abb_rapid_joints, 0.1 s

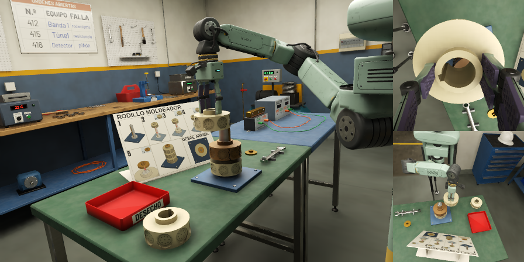R joints 35 118 -68 97 -59 105 -15, 635 163 1085, 0 0 -100, 100 -5 0, 57. Torso joints 619. Base. Camera -29 759 1213, 77 -60 -22, -63 -77 -8
MoveAbsJ [35.1,118.0,-68.2,97.2,-58.5,105.5,-15.1], vmax, fine, tool0;
g_MoveTo 57.2;
Set_torso [618.7];
Set_base [0.0,0.0,0.0];

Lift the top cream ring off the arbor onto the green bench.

MoveAbsJ [30.7,116.8,-71.2,101.1,-59.6,101.1,-9.1], vmax, fine, tool0;
g_MoveTo 45.1;
Set_base [0.0,0.1,0.0];
